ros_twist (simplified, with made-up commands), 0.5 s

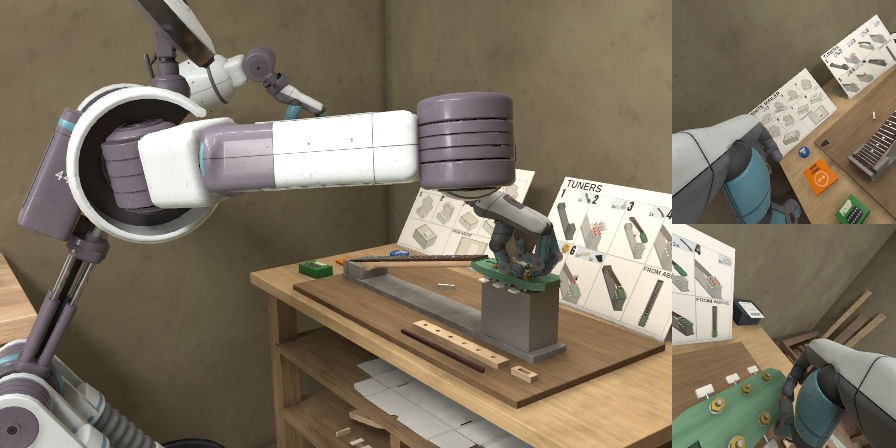R 723 -250 168, 5 -5 -100, 63 -78 7, 0, tips 24 44 133, 27 71 136, 9 56 79. L 562 518 351, 0 0 -100, -100 0 0, 42, tips 22 -16 147, 21 -101 148, 9 -55 93. Base. Camera -18 -1274 566, 33 92 -23, 94 -35 -4

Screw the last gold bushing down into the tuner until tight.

right_twist: {linear: {x: 0.005, y: -0.001, z: 0.000}, angular: {x: 0.01, y: 0.01, z: 1.40}}
right_gripper: {position: 0.004}
right_thumb: {thumb_x: 0.000, thumb_y: -0.012, thumb_z: 0.002}
right_index: {index_x: -0.001, index_y: 0.012, index_z: 0.002}
right_middle: {middle_x: 0.000, middle_y: 0.000, middle_z: 0.000}
left_twist: {linear: {x: 0.000, y: 0.000, z: 0.000}, angular: {x: 0.00, y: 0.00, z: 0.00}}
left_gripper: {position: 0.042}
left_thumb: {thumb_x: 0.000, thumb_y: 0.000, thumb_z: 0.000}
left_index: {index_x: 0.000, index_y: 0.000, index_z: 0.000}
left_middle: {middle_x: 0.000, middle_y: 0.000, middle_z: 0.000}
cmd_vel: {linear: {x: 0.000, y: 0.000}, angular: {z: 0.000}}
